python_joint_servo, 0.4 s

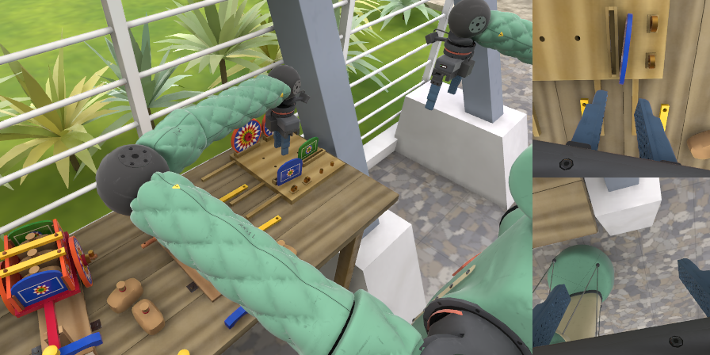R joints 128 86 -96 134 -65 110 -128, 450 -439 302, 0 0 -100, 0 -100 0, 110. L joints 105 18 -99 98 -77 83 -26, 725 -108 149, 0 0 -100, -97 25 0, 30. Torso joints 555. Base. Camera 103 526 833, 54 -50 -67, -68 -73 0
right.servo_j([2.227, 1.503, -1.672, 2.338, -1.143, 1.927, -2.231])
right.gripper.move(0.110)
left.servo_j([1.827, 0.317, -1.734, 1.718, -1.350, 1.449, -0.450])
left.gripper.move(0.030)
torso.move(0.555)
base.move(0.000, 0.000, 0.000)

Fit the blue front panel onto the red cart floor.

right.servo_j([2.228, 1.501, -1.670, 2.339, -1.140, 1.928, -2.228])
left.servo_j([1.809, 0.254, -1.753, 1.685, -1.368, 1.416, -0.311])
torso.move(0.554)
